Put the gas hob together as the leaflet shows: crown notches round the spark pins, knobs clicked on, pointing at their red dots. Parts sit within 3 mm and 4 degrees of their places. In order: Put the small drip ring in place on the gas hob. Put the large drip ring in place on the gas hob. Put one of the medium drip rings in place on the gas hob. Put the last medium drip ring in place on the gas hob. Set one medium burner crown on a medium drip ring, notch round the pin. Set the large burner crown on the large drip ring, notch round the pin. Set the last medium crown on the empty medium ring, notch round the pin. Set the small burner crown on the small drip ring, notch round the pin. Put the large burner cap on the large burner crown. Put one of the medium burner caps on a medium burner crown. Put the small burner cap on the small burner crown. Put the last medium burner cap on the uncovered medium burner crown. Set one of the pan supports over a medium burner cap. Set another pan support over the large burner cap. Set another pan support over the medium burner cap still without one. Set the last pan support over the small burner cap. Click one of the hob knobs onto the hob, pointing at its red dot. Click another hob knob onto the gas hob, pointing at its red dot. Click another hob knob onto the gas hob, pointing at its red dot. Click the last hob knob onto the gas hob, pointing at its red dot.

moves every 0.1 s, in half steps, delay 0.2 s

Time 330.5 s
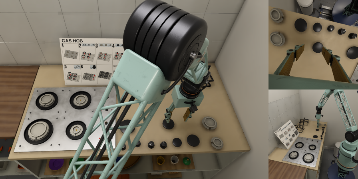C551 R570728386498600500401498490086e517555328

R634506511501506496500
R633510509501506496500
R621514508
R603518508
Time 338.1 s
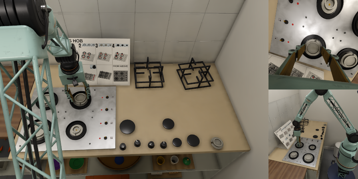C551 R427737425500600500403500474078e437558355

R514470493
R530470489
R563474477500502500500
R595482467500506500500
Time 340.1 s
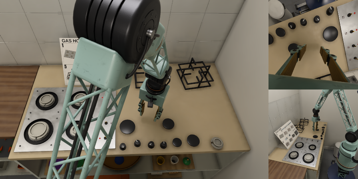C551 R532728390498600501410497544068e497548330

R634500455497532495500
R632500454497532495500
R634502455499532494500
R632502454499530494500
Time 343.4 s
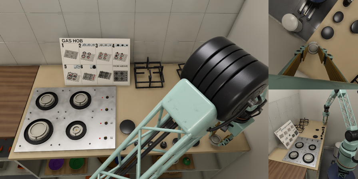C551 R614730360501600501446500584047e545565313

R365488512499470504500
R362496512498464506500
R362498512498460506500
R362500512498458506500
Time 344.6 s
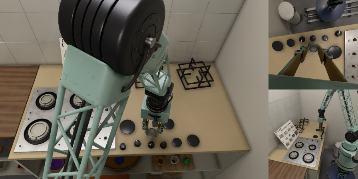C551 R528726367503600500402503520047e496541317

R362500512499458507500
R365500512499460507500
R368502512499460507500
R370502512499460507500
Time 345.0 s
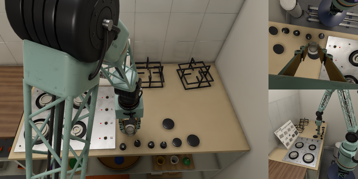C551 R500726370503600500401503490047e479537319

R375500513499462507500
R376500511499464507500
R375502513499466507500
R375502513501470506500
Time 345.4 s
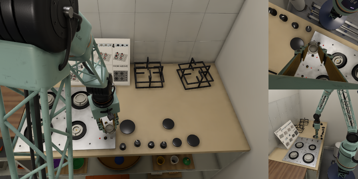C551 R473726372503600500407503463047e464536320

R375500513501476506500
R376502511501482508500
R383510512499486507500
R406518510499492507500
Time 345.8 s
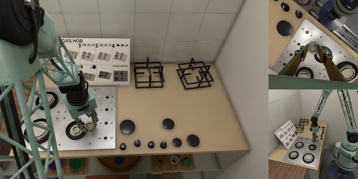C551 R447726374504600500416503446047e449536321

R440526507
R473526504
hold
hold
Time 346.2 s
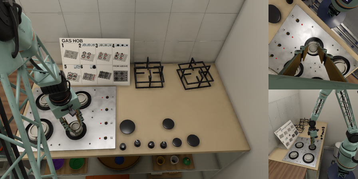C551 R430730375502600500419502441047e438538325

R500500500
hold
hold
R500508500
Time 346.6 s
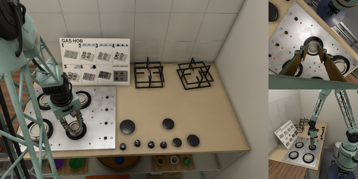C551 R430732375500600500419500441047e438539327

R500516500
R500520500
R500520500500502500500
R500518500
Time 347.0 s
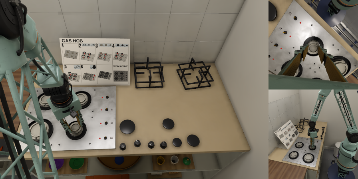C551 R430734375500600500419500441047e438540329

R500514500
R500506500
hold
hold
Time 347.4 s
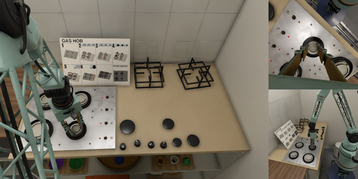C551 R430737375500600500418500442047e437542333

R500502500500500500513
hold
hold
hold
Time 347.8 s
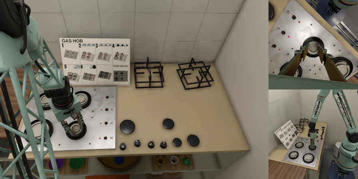C551 R430737375500600500418500442047e437542333

R500498500
R500496500
R500488500
R502478501500500500540
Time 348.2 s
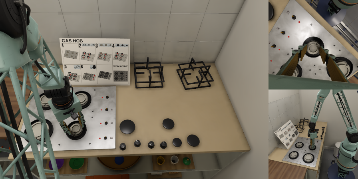C551 R430737375500600500418500442060e437543333

R512470502500500500540
R529472503500500500540
R561480504500496500540
R593486507500494500531
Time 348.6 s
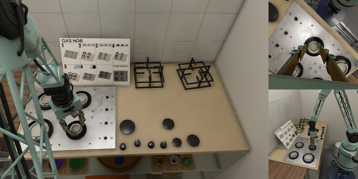C551 R431732376500600500418500442069e439540329

R617492509498492499500
R627494510500488497500
R630498513501488496500
R633500512501488496500
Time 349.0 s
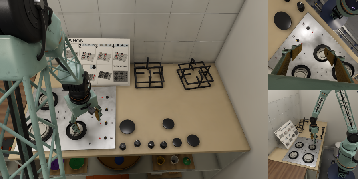C551 R452729377498600500422498438107e450538326

R635504514499488494500
R636510512499486494500
R626518512501488493500
R611528507
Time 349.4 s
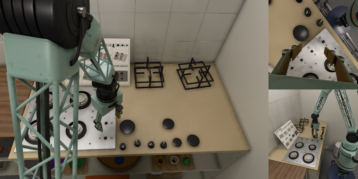C551 R479729380497600500428498431107e467540327

R576532506501498493500
R541530503
R514520502
R504508501499500494500
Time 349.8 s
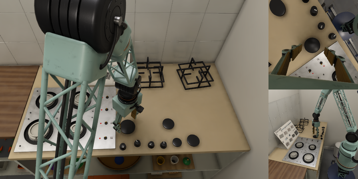C551 R499735382497600500431498428107e481544331

hold
hold
R499512502501490498500
R496524502500482500500
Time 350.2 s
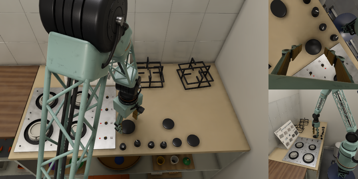C551 R500737382500600500431500428107e482546334

R496532502500486500500
R500530500500494500475
R500518500
R500508500
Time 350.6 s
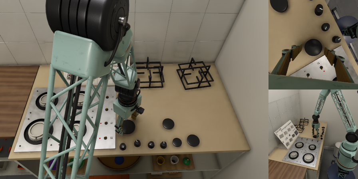C551 R500742382500600500438500422107e483548337

hold
hold
hold
hold
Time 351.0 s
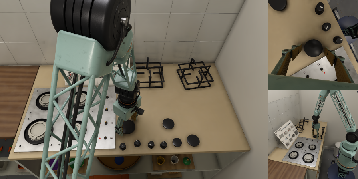C551 R500743382500600500438500422107e484550339

hold
hold
R500486500
R496468499500500500495
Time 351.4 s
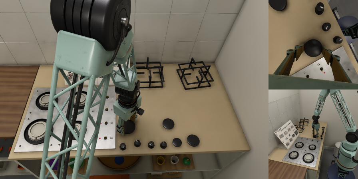C551 R500743382500600500438500422086e484550339

R476444498
R450430497
R414436493
R384454492
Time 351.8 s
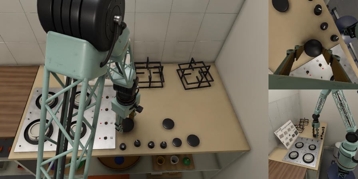C551 R496735382500600500438500422086e481546334

R367474491
R363484489
R364494491
R367498491
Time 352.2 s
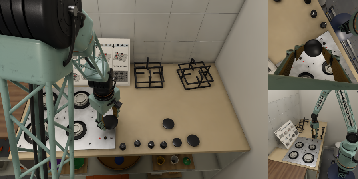C551 R472727380503600500438502422086e464538325

R370502490
R370500490
R367500491
R367500491
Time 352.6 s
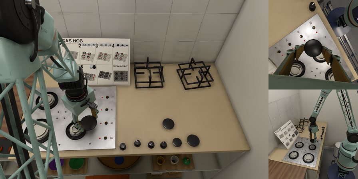C551 R445726378503600501438502422086e448537323

R367502491
R364502491
R361504491
R361504491
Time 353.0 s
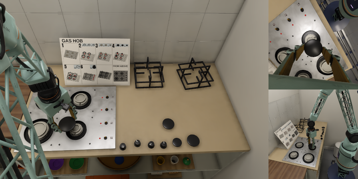C551 R417726376503600501438502422086e433537322

R370510490
R384514492
R416520495
R449520496
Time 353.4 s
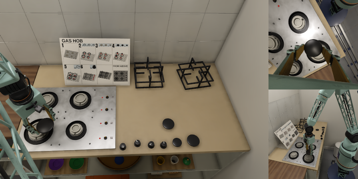C551 R389728374503600501438502422086e416540321

R478516498
hold
R502500501
hold
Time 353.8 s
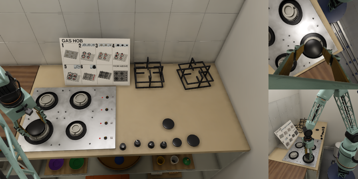C551 R380731373500600500438500422086e408543324

hold
R500506500
R498514499
R500520500
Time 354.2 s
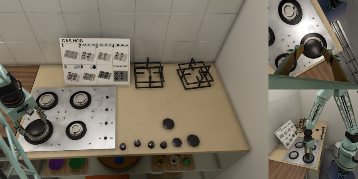C551 R380732373500600500438500422086e409543324

R500518500
R500512500
hold
hold
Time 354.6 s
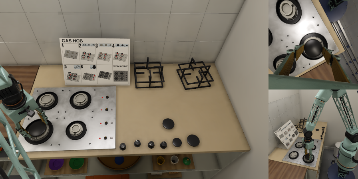C551 R380735373500600500438500422086e407545327

R500502500497500500513
hold
hold
R500500500
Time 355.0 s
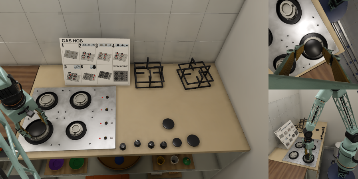C551 R380735373501600500438501422086e407546327

R500490500
R503478500502500501488
R512472502
R527474502
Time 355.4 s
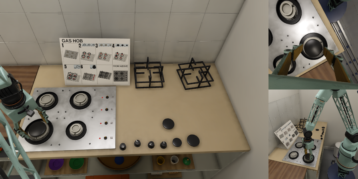C551 R380734373500600500438500422100e407545327

R556480505498502499500
R587484505498504499500
R613490508500506500500
R627494510500510500500
